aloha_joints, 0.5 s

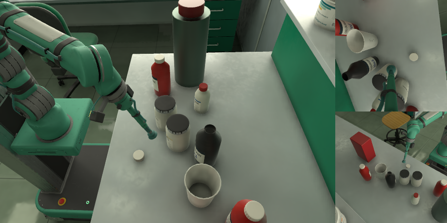R joints 24 -3 12 96 -8 66 -132, 570 -182 157, 35 0 -94, -93 7 -35, 40. Torso joints 437. Camera 668 -566 746, -7 63 -77, 100 5 -5
[0.423, -0.046, 0.205, 1.679, -0.139, 1.146, -2.310, 1.00, 0.437]

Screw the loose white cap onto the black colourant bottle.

[0.388, 0.058, 0.201, 1.657, -0.402, 1.427, -2.303, 1.00, 0.437]
